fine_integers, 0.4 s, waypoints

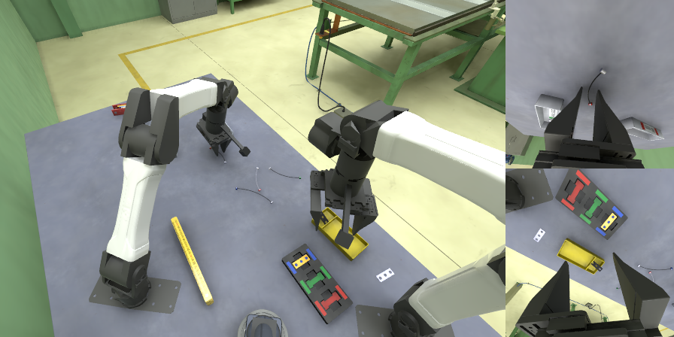R 203 -134 138, -2 -1 -100, 2 100 -1, 75. L 515 194 16, 22 22 -95, -72 70 0, 25. Camera -83 9 642, 65 8 -76, 12 -99 0
20277,-13431,13831,-349,-31230,223,7500,51534,19377,1567,-11070,26216,1793,2461

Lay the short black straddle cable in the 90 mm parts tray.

20277,-13429,13832,-335,-31234,211,7500,51617,19312,1338,-11028,26228,1733,0
